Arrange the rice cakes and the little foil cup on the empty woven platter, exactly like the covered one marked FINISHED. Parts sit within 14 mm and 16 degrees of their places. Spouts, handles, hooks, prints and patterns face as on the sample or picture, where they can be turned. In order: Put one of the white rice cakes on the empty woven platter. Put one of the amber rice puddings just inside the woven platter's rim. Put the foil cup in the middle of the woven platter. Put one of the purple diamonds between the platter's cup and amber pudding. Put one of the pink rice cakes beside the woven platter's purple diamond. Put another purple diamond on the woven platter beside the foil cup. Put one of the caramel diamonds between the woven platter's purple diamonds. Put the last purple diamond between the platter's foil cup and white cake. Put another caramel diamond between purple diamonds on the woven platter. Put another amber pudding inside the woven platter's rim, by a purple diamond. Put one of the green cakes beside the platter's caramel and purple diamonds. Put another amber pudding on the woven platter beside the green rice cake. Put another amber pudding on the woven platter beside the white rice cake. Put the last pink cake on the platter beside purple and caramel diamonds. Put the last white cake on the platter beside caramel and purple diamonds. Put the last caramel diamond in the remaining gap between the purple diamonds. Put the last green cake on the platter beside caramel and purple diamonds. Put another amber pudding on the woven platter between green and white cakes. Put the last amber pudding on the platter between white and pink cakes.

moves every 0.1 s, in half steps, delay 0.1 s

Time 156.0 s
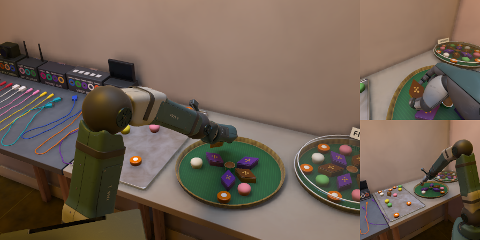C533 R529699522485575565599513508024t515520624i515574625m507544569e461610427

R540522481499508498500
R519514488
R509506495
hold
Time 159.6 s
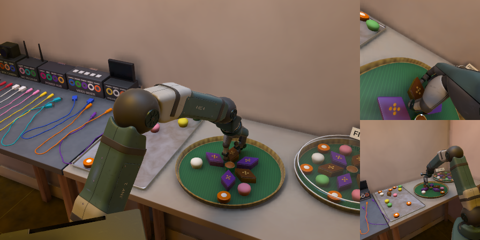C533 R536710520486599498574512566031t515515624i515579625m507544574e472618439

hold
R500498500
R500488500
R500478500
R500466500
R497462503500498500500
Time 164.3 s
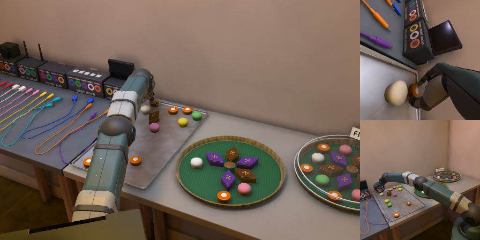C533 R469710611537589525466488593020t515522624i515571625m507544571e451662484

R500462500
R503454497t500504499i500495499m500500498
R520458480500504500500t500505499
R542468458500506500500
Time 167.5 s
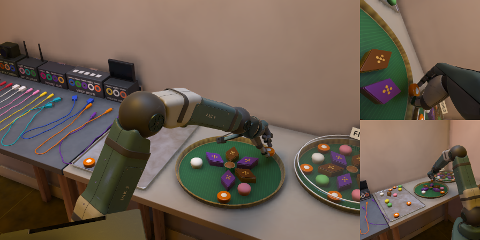C533 R563702514545589495535488593017t515524624i515569625m507544568e475618435

R502514499
R502528499t502504500
R500534500
R500530500
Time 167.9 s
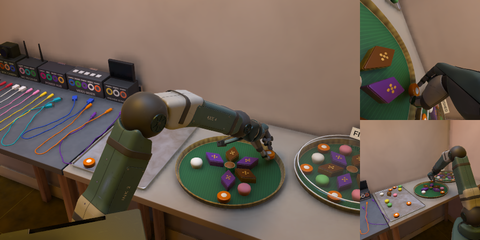C533 R564706514545589495535488593017t516524625i515569625m507544568e476618436

R500522500
R500516500t499502499i500497500
Rt500501500i500499500
R498502501t500499500i500501500
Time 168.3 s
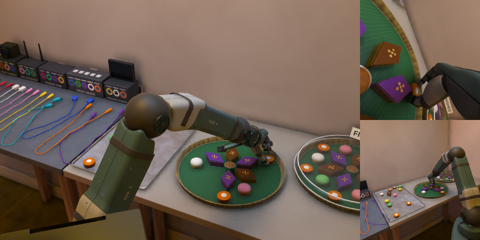C533 R564710514545589495535488593017t516524625i515569625m507544568e477620437

Rt500497500i500503500
R500502500t500495500i500505500
Rt500493500i500507500m500500502
Rt500495500i501504500m500500504
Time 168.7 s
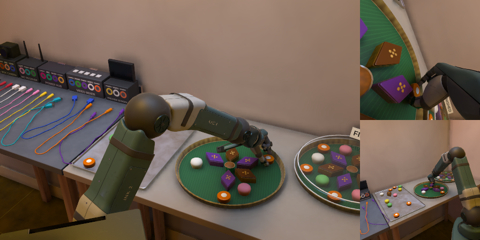C533 R564711514545589495535488593023t516521625i515574625m507544568e478620437

Rm500500505
Rt499498500
hold
hold
hold
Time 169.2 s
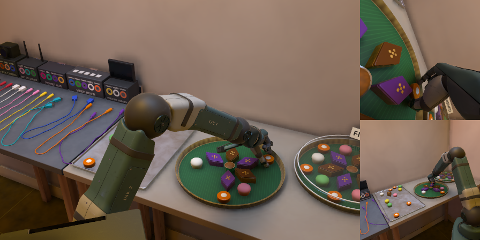C533 R564711514545589495535488593029t515516625i516576625m507544573e478620437

R500488500t500501500m499500501
R500476500
R500462500
R497458503t500498500i499502500
R484460521500498504500
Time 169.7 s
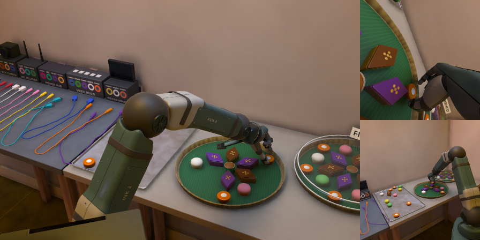C533 R564706514545589495535487593028t515517625i516576625m506544574e476619436

R467466542502498510500i500502500
R452474565501496515500
R440482578502496516500
R436490584503496518500
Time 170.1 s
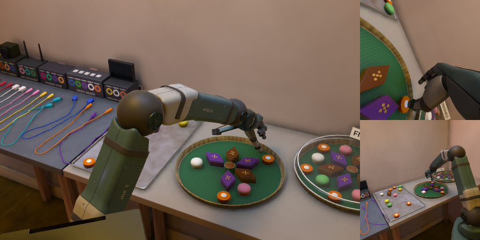C533 R558699521540592496534489593031t515515625i515579625m506544574e474618437

R434492587503496518500
R433494587502496516500
R433496587502498516500
R432498586502498516500
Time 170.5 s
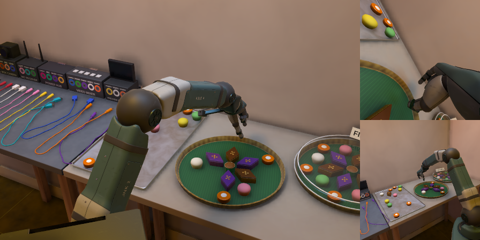C533 R544698539528596498533492594031t515515625i515579625m506544574e472621445

R433500587499498515500
R433502587501498515500
R431504588501498515500
R432506586501500515500
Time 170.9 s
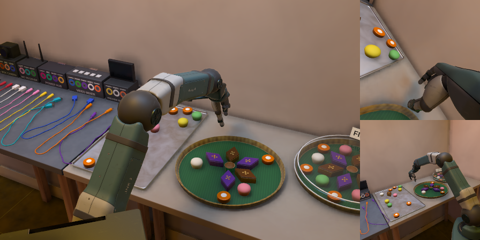C533 R531697556517598499533496594031t515515625i515579625m506544574e471628455

R432508586500500513500
R437512582500500513500
R442516573502500510500
R457520555501500508500
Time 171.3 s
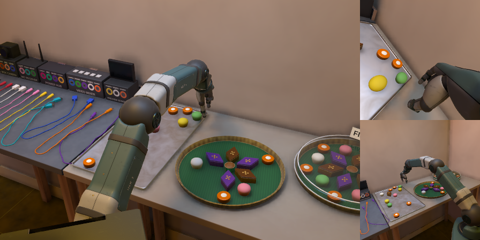C533 R517699574508600498533499595031t515515625i515579625m506544574e470639466

R471520537
R486512518501500502500
hold
hold
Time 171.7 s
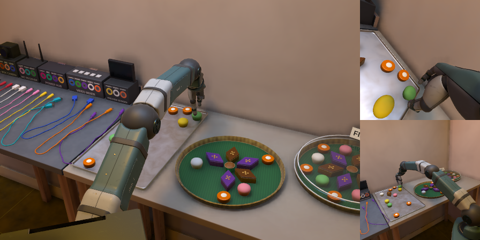C533 R511703582504600498533500595031t515515625i515579625m506544574e469647472

hold
R500512500
R500526500
R500532500
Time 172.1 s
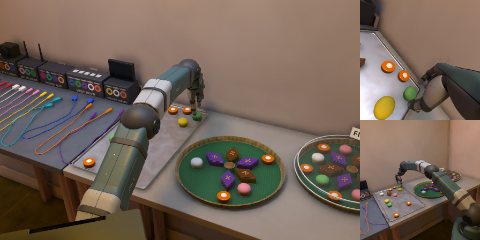C533 R510704582504600499533500595031t515515625i515579625m506544574e469647472

R500530500t501506500i500495500
R500522500
R500516500t500506500i500495500
Rt500505500i500495500
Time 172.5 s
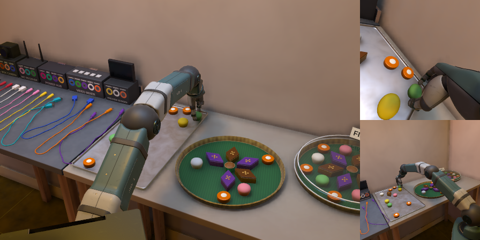C533 R510710582504600499533500595025t515519625i515576625m506544574e469648473

R500502500t500504500i500495500
Rt500501500i500499500
Rt500503499i500496499m501500498
Rm501500497
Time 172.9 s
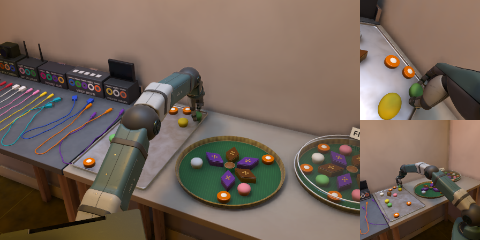C533 R510710582504600499533500595022t515522625i516573626m506544574e469648473

Rt500505499i500495499m500500497
Rm500500497
R500490500m500500497
R500478500
R500462500
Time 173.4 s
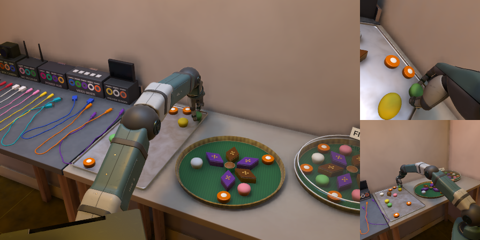C533 R510710582504600499533500595020t515523624i515572625m506544570e469648473

R502454495500502500500
R514454480500504500500
R529462457500508500500
R544474436500510500500
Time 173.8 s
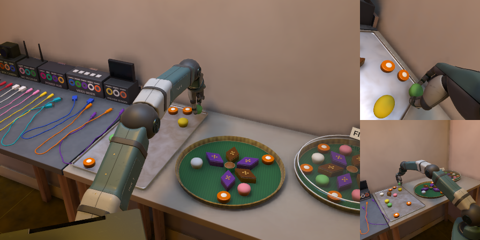C533 R511702581504600499534500594020t515523624i515572625m506544569e469645471

R554482422500512500500
R559488418500514500500
R560492415500514500500
R560496415498514501500
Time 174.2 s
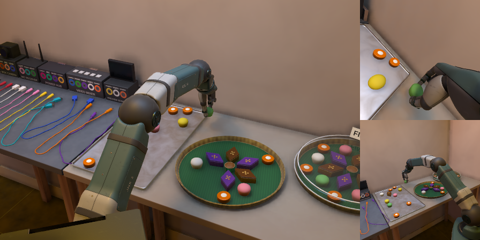C533 R521697566504600499542499591019t515523624i515571625m506544569e471633461

R560498415498516501500
R562500415498516501500
R561502413500516500500
R561504413500516500500
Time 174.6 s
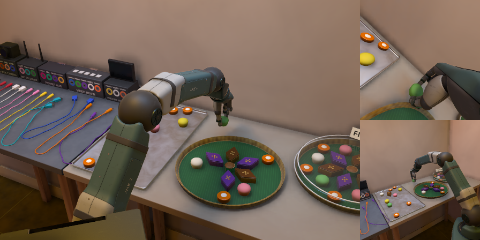C533 R533697549503600498551500586019t515523624i515571625m506544569e472626451

R560508415500516500500
R558512421498516501500
R552516429498514501500
R540518447499510498500
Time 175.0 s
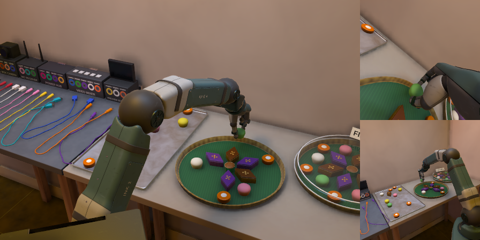C533 R545699532503600498561500579019t515523624i515571625m506544569e474621443

R527520464499506498500
R514514480
hold
hold
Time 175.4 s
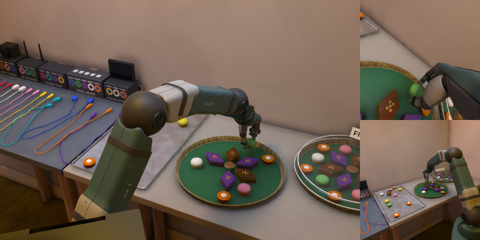C533 R551702524503600498565500576019t515524624i515571625m506544569e476620440

R500500500
R500502500
R500514500
R498528501
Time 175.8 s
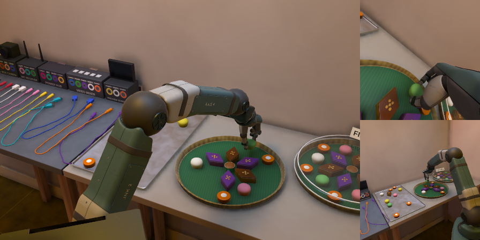C533 R551703524503600498565500576019t515524624i515571625m506544569e476620440

R498534501
R498530501
R500520500
R500514500t499502500
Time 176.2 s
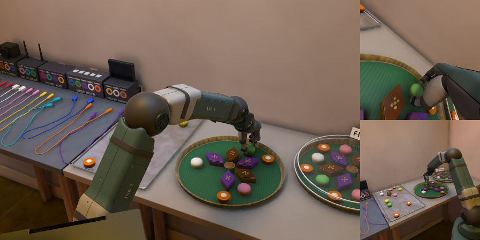C533 R550709524503600498565500576019t515524624i515571625m506544569e477622441

R500508500t500501500i500499500
R500504500t500499500i500501500
R500502500t500497500i500504500
Rt500495500i500505500
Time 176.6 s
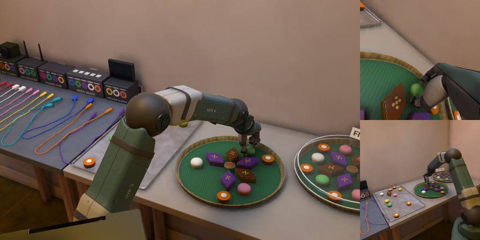C533 R551710524503600498565500576020t515523624i515572625m506544569e477622442

Ri500503500
Rt500497500m500500503
Rt500498500i500501500m500500504
Rm500500504
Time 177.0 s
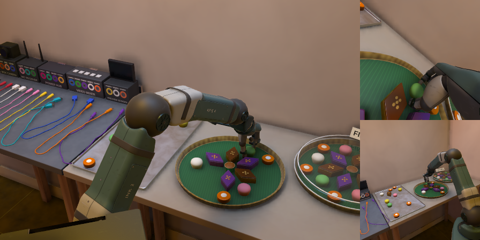C533 R551711524503600498565500576026t515518624i515576625m506544570e477622442

hold
Rm500500502
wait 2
R500488500
R500476500
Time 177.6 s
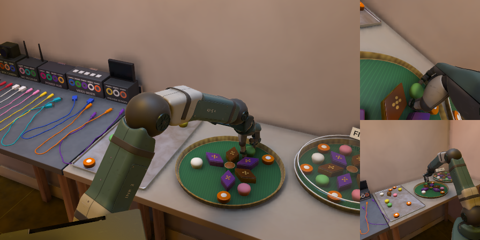C533 R551710524503600497565500576027t515517624i515576625m506544574e477622442

R500464500
R497458503t500498500i500502500
R484460521503502503500
R469466544506502504500
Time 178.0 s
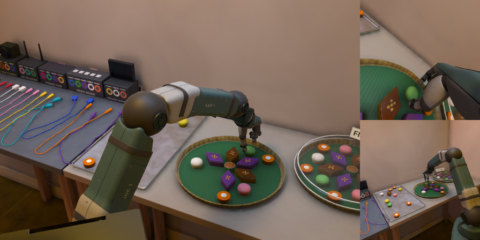C533 R550703524503600498565500576029t515517624i515577625m506544574e476621441

R456476564509502507500
R446484578511502507500
R440490585514502508500
R439492587514502508500
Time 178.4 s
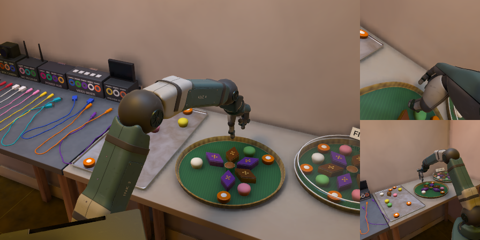C533 R539698540498600506566497575030t515516624i515578625m506544574e473622445

R438496585514502510500
R438498585514502510500
R438500585516504509500
R438500585516504509500
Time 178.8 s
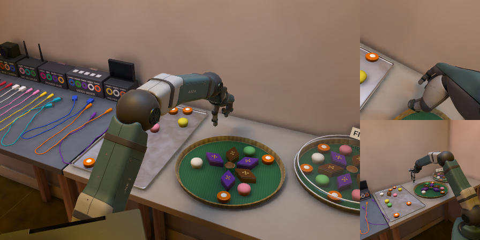C533 R528697556492599514568495573030t515516624i515578625m506544574e471625451

R438502585516504509500
R436504586517504511500
R438508585517504511500
R440510585519504510500
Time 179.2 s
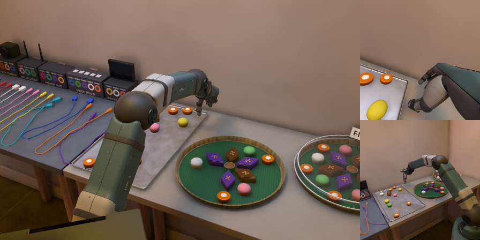C533 R516698574485596526570492571030t515516624i515578625m506544574e469630459

R444514579519504510500
R448516571517504511500
R460520553514502508500
R475520535508502505500
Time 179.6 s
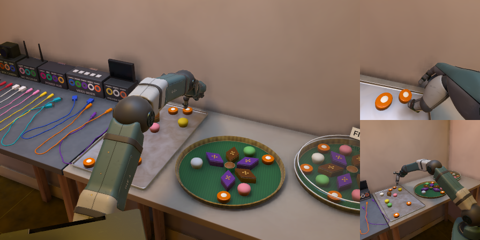C533 R505701590479591537573489568030t515516624i515578625m506544574e466638467

R487514516505500502500
hold
hold
hold
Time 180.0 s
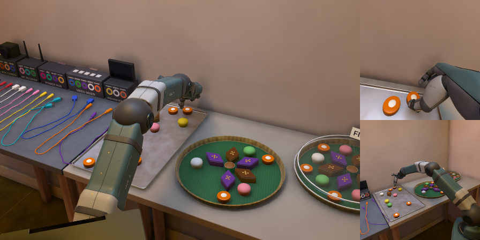C533 R502703593478589540573488567030t515516624i515578625m506544574e465641470

R500512500
R500526500
R500534500
R500530500t501506500i500495500
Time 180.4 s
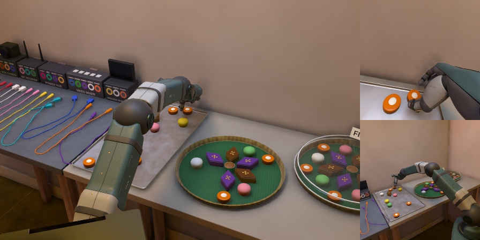C533 R502706593478589540573488567030t515516624i515578625m506544574e466642470

R500522500
R500514500
Rt500504500i500496500
R500502500t500504500i500496500
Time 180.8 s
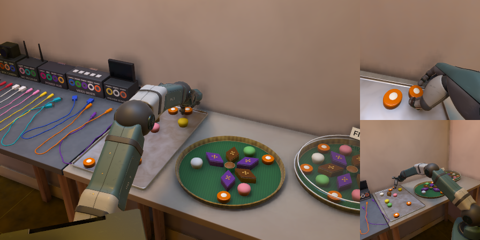C533 R502711593478589540573488567022t515521624i515573625m506544574e466643471

Rt500504500i500496500
Rt500501500i500499500
Rt500503499i500497499m500500498
Rt500505499i500495499m500500497
R500498500m500500497
R500490500m500500497
R500478500m500500497
